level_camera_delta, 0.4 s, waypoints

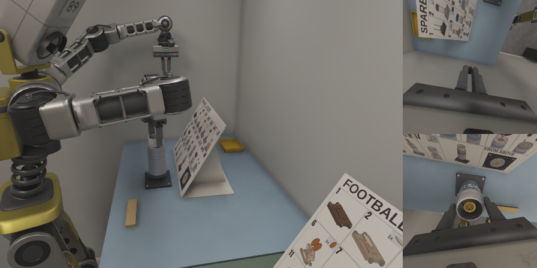R -166 365 897, 0 100 0, 53 0 -85, 62. L -157 164 1206, 0 100 0, -98 0 -18, 10. Base. Camera 1397, 0 35 93, 100 -1 0

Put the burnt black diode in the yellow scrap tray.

R500490500500500500513 L500500500500500500490 B500500500
